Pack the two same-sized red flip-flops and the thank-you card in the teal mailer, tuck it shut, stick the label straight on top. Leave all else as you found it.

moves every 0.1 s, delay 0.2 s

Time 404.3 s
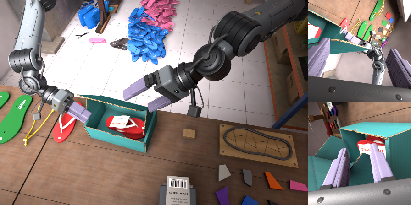C556 R441665346579549464452587515035e394604446 L488614330420559492442420484093e599578389

L478505507
hold
hold
hold
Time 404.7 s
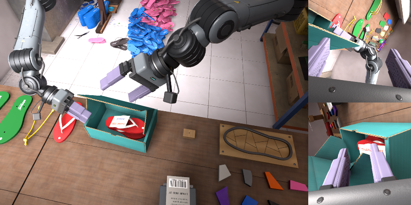C556 R440665346579550465452587515035e394604446 L475611335421561491442421481093e592576386

hold
hold
hold
L501500501
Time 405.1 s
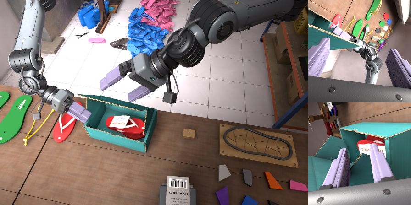C556 R441665346579550464452587515035e394604446 L476611335421560491442421481093e592577386

hold
L501500500
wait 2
R500501500500500500503 L498510495502498500500
L497519490504497501500
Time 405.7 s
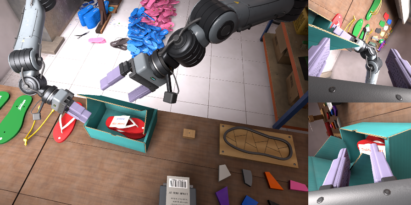C556 R441665346579550464452587515035e394604446 L476611335421560491442421481093e592577386

L498517494
R499500500 L500509498
R488495498500501500500 L500508494502499500500
R474489496500502500500 L498510489504497500500
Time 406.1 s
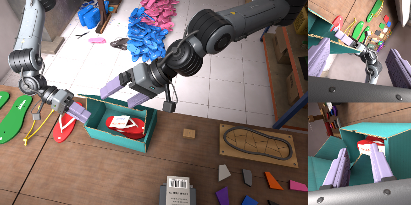C556 R440665346579550465452587515035e394604446 L475617333421560491443421477093e591580385

R460484504501506500500 L497509490
R458485517502509500500 L498506495502499500500
R476494534502509500500 L499504498
R500501546501508500500e464522560 L499504499501499500500
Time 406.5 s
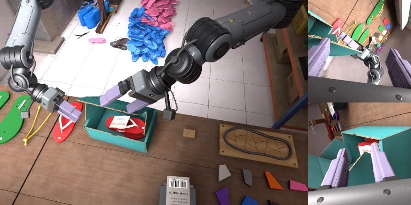C556 R430661346578550461453587517038e391601449 L474620329421560491444422473093e588581384

R512504554501509501500e470529567 L500504499501499500500
R514505559501510501500 L500504498501499500500
R521507560501510500500 L500505497501499500500
R530510557501510500500 L500505497502499500500
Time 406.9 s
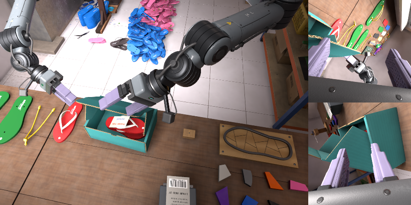C556 R426660365571552452455586526038e375608474 L474621328421560491444422471093e587581384

R542514545502511500500 L500505497
R553518527502512500500 L500505498501499500500
R560520508501512500500 L500505497501499500500
R562521493501511500500 L500505497502499500500
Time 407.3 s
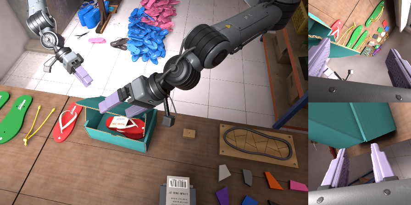C556 R438665388561554442460584536038e370611498 L474622326420560491445422469093e586582384

R561521485502510500500e527537463 L500505498
R560521482502510501500e534537460 L500505498501499499500
R560521482501510501500e541539463 L500505498501499499500
R560522482501511501500e548538465 L500505498502499500500
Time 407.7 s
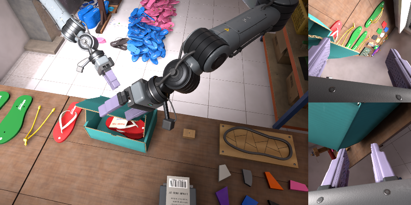C556 R465674387550555433467583544038e378626488 L473623325420560491446422468093e584582383

R546518480501509501500 L500507497502499500500
R523512477 L499510494503498500500
R503507481500501500500 L497514490504497500500
R496502489 L495517487505496500500
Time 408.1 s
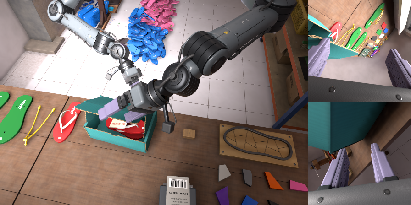C556 R490683378539557428473582550038e397641473 L473625323421560491446423466093e583583383

R498501496 L496515489504497501500
L498510494503498501500
L499506497
hold
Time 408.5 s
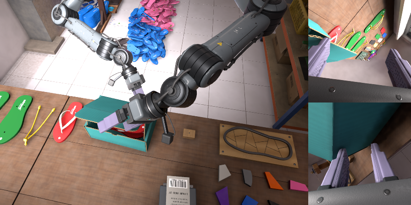C556 R491684373538557427473582550038e400642470 L472631318421560491448425458093e578585382

hold
hold
L500502500501498500500
R500500500501498500500 L501502498503495500500
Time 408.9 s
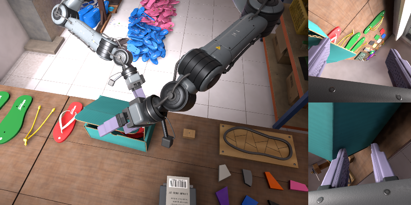C556 R491684373538557427473582550038e400642470 L472632317421560491449426457093e577586382

L502504495510491501500
L503505492516488502500
R500500499 L504508493516488502500
L504510494514490502500
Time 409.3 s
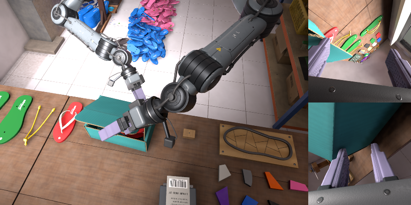C556 R491684373540557428472582550038e400641469 L472633315421560489455430445093e576587382

L503512495511493501500
R500500499 L501515496507495500500
L500521497504497500500
L500526497
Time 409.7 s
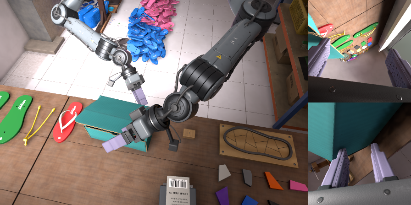C556 R491684373540557428472582550038e400641469 L473636311421560489465440428092e573589382

L500530500503499499500
R499501498 L501531505504499499500
L502533510504499499500
L504532514504499499500e508513502
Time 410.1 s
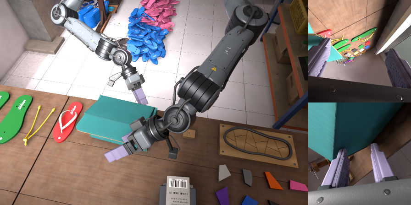C556 R491684373540557429472582550037e400641469 L473645308420559488468441426091e569594382

L504527516505499499500
L504521514504500500500
L498511513496510498500
L493501512488520496500
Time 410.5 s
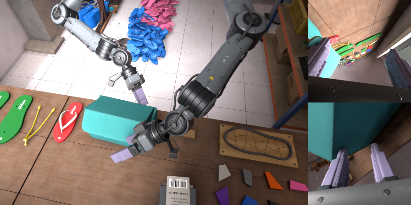C556 R491685373540557429472582550038e400641469 L475657313421560489469445422093e572599383

L489494511484525497500
L490495512483525497500
L491495513481524498500
L493496514480524498500
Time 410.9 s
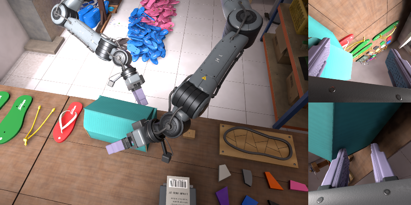C556 R491685372540557429472582550038e400641469 L472658318422562500447434446093e567597382

L494497515481523499500
L496497515481523499500
L497498516480523499500
L498499516480523500500
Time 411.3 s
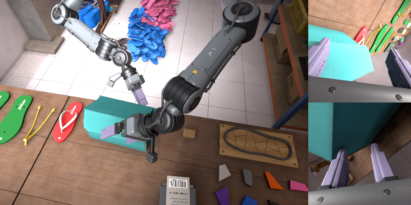C556 R491685372540557429472582550038e400641469 L469656324425566508434426490093e564591381

L500501517481523500500
L501502517482523500500
L502504517481522497500
L502506517481520495500
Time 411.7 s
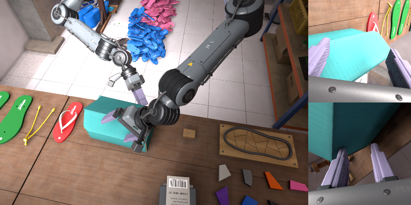C556 R491685372540557429472582550038e400641469 L468656331429570513438430537093e565585381

L501509516487514492500
L500512515495505490500
L499513508505492491500
L497514501513482493500
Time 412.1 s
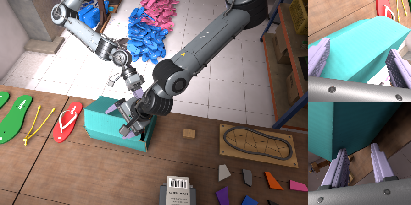C556 R491685372540557429472582550038e400641469 L469659337440579512446448567094e564578381

L497517498510486497500
L498517496
L500507490500500502500
L501494484500499505500
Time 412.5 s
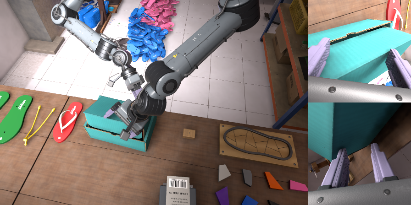C556 R491685372540558429472582550038e400641469 L468664337444582511433447551094e560580381

L505482480505489507500
L508475480510481507500
L506482487508486505500
hold
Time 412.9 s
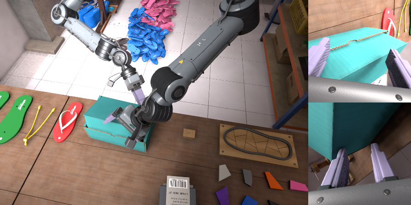C556 R490684372540557428472582550038e400641469 L469660330436577509433439542093e561583381

R499500501
hold
R500496501499499501500 L503499498500498500473e504496499
R500479505498495503500 L515491493502487502500
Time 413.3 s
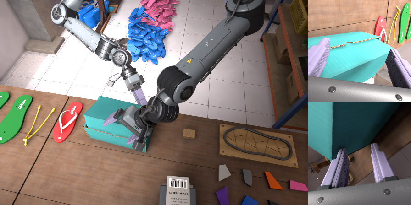C556 R490684372540557428473582550038e400641469 L470658328433574507431435533093e565584381

R499461508498490506500 L528484487505475504500
R490456494498488507500 L535490482506470505500
R480460478498487507500 L535501480506469505500
R474462471498487507500 L533510479506469506500
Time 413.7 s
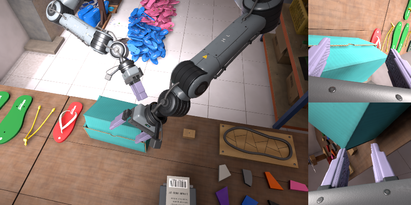C556 R490673374543558431463581545038e397637468 L478653324431572493428432512085e576583382

R474463469498488507500 L534514478506470506500
R475469466498488507500 L537517478506470505500e524513509
R477476461497487508500e502468476 L537517477506469505500e519511508
R480492457497488508500e511473474 L538517477506469505500e515512507
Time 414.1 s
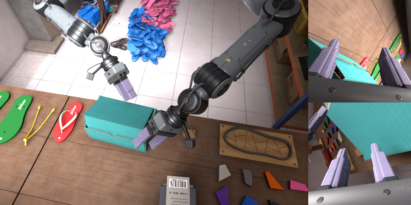C556 R479657361549561438447578533038e392623459 L494658315434568467438427472066e593590386

R484508456498489506500 L538517478506469505500e511510506
R491520469499493504500 L538517479506469505500
R495523483 L538517480506470505500
R497526491 L533515484505474504500
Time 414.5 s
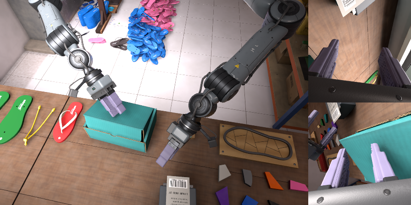C556 R470656343553564445434573520038e396612448 L511665305450568446465427441066e599594389

R497527493 L526512487504479503500
R498526495 L514506492502488502500
R497520498
R490495502 L500500500
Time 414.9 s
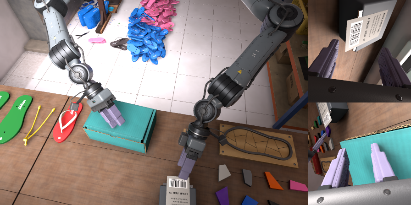C556 R469666339553564445433572520038e401615445 L524671298468570436493431428066e600598390

R483473504
R487475503
R495491501
hold
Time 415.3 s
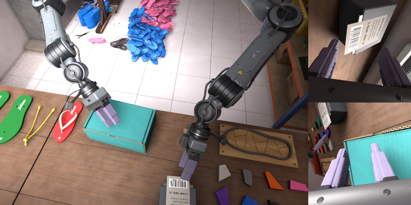C556 R464662340553564444433572520038e399614447 L524672298468569435494431428066e600599390

hold
L497504496
L495509492
L495511492
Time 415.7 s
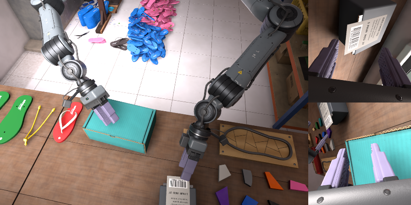C556 R464662340553564445433572520038e398613447 L524672297468569435494431428066e600599390

L496511492
R501500500 L496511491500501500500
L496510491
hold
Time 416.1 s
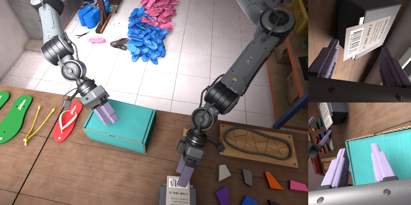C556 R464662340553564445433572520038e398613447 L522677293468570436494431428066e595601389

L499502499
hold
hold
R500500500500500500490 L500500500500500500460
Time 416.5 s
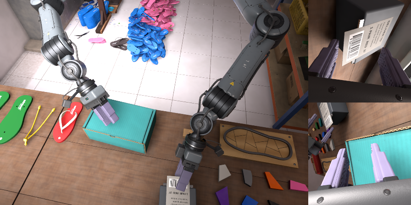C556 R464662340553564445433572520038e398613447 L521679292468569436493431428066e592603388

L500500500500500500460
L500500500500500500460
hold
L500500500500500500460
L500499499500500500460
L500496494499499500471
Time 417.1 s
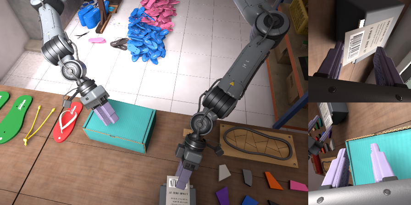C556 R464662340553564445433572520030e398613447 L521679292468570436493431428044e592603388

hold
hold
hold
R499501503499498500500 L500506504
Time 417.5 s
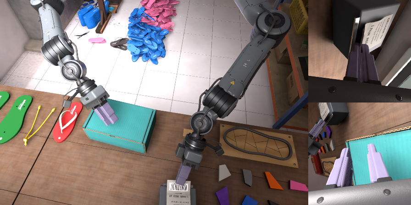C556 R464661339553564444433572520028e398613447 L521677290468569435494430429000e593602388

R496501504493489504500 L500497504502501499500
R492502507487479508500 L500485504
R491502508484474509500 L500475503
R492502507483473509500 L500472499e505484499
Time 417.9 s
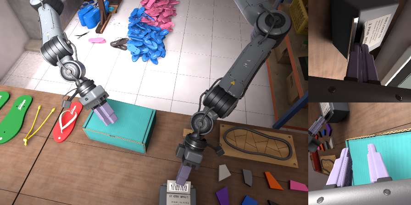C556 R464662340555563446430571511028e397613447 L521676291468569435494430429000e593602388

R491502507483474509500 L500471499e503483498
R491502508483474509500 L499469502
R491503509483474509500 L492470511500501500500
R491504509484474509500 L483474521499502500500
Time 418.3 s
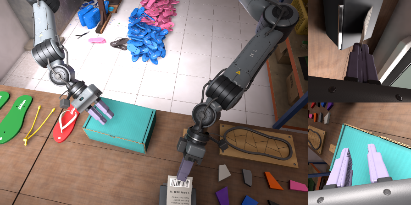C556 R460663344567559455426557465028e395608448 L521664291468569436493430429000e595596388

R490504509484474510500 L473485532499503500500
R490503509483473510500 L467495540499503500500
R490503509483473509500 L464501544498504500500
R490504508484475509500 L464501544498504501500e497500498
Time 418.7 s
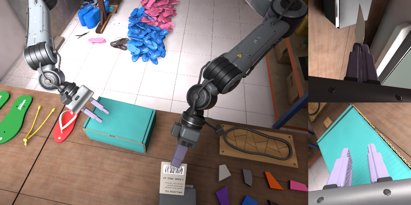C556 R456664348574559468441533426028e396602445 L514653300466569436491430430000e598592388

R492503506488481507500 L464500543498504501500
R495502504492487505500 L464500543498504500500
R498501502496493503500 L464501544498504500500
L464501544498504501500
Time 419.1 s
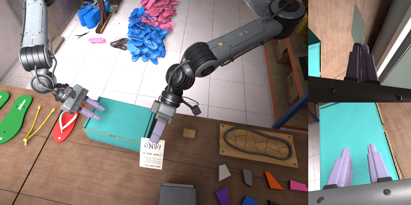C556 R452666351575563481470508405028e399595440 L499653320462566436488427432000e597592388

L464500544498504501500e478504494
L464500544498504500500e473503493
L464500543498504500500e470505493
L466501541499503500500e468507493
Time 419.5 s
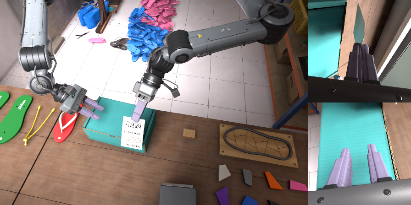C556 R451666352575564483476503403028e401593439 L483654340457564436484425436000e589595385

L480500525499502500500
L494500508
L501501499500500500500
hold
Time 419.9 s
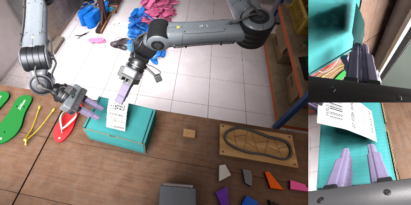C556 R451666352575565483475504403028e401593439 L469654356454562436482423438000e577597383

L500501500
L500506500
L500512499
L501515500500501500500
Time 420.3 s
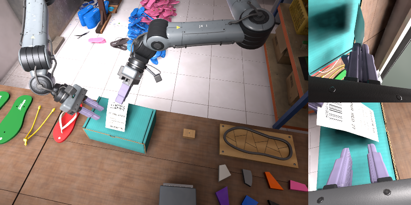C556 R451666352575564483475504403028e401593439 L470654356454562436482423438000e577597383

L501514503
L502513506
L503512508
L503512508
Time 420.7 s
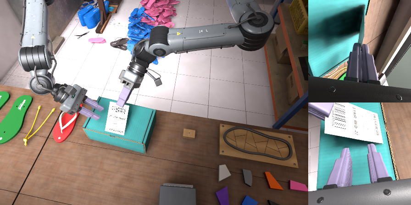C556 R451666352575564483475504403028e401593439 L470660356454562437481423439000e578600384

L502513507
L502514506e499502501
R501500500 L501514505
R507502498 L501514503
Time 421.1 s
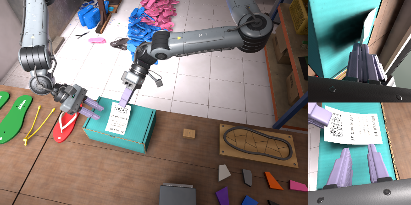C556 R451666352575564483475504403028e401593439 L471665359454562437481423438000e579602384

R515504495 L501513502
R527506492 L501508502
R535508489500501500500 L501505501
R533510490 L501505501
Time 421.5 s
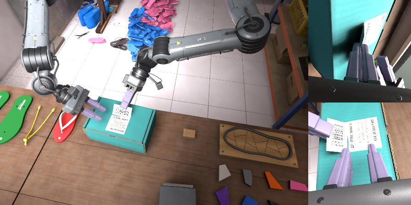C556 R454667351575564484475504403028e403594438 L471671361454562437481423439000e578603384

R525512493
R514513496 L501505501
R505512499
R500507501
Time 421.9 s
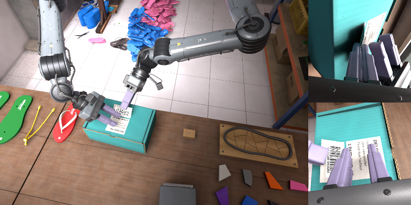C556 R468671346575564483475504403028e412598433 L471671361453561436482423439000e578603384

hold
hold
L501505501501500499516
hold
hold
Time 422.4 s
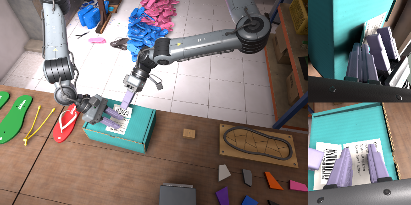C556 R469673345575564483475504403028e413600433 L471671361453561436482423439000e578603384

hold
hold
hold
L502500503
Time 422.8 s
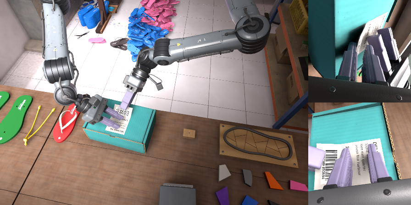C556 R469673346575564483475504403028e413600433 L471672361453561436482423439016e578604384

L505496506501500499500
L509492510
L511488509
R500503502 L516487505
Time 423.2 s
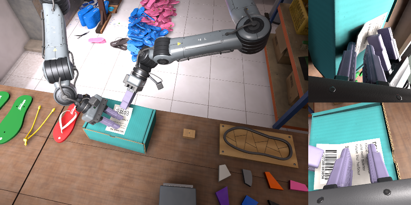C556 R469673345575564483475504403028e413600433 L472671362454562436481423439016e579604385

R500501502 L523485498e523488503
R502497506 L528485494e528485505
R504492514 L529485493e530486507
R505491520 L528486493
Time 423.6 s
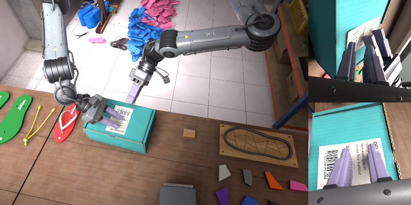C556 R469673346575564483475504403028e413599433 L479665364454562437481423439016e586601386

R505497523 L527485493
R505504519 L522488494
R503510509 L512494496
R501509502
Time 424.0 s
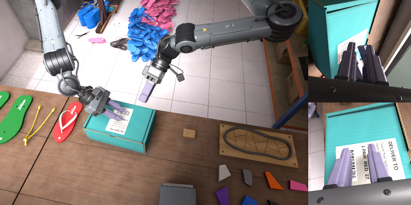C556 R471671354574565483474504403028e403598438 L492658361454562437481423438016e600596390

hold
R500505501500500500500
hold
hold
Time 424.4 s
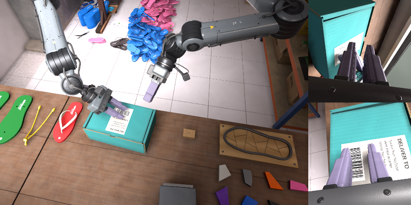C556 R472673356575564483475503403028e402600439 L495657359454562437481423439016e603594391

R489488504500500501540 L508483496500500500540
R477473508500500501540 L518467489500500500540
R463470510500500500540 L526467475500500500540e525478514
R451480514501500500535 L532474464500500500540
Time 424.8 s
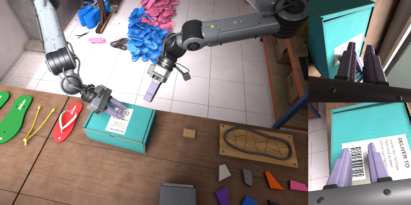C556 R470671357575564483475504403028e400599440 L496654359454562437481423439016e605593391

R445486516 L532479464500500500540
R444488517 L526485471500500500540
R443488517 L514492483500500500531
R448488516 L504497494
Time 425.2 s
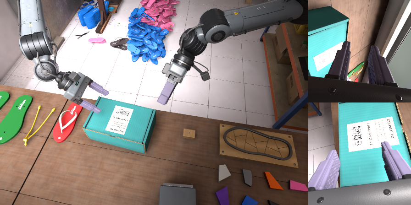C556 R451661362575564482474504403070e388591449 L509642346454562437481423439039e617586399

R468493510
R490498503
hold
hold
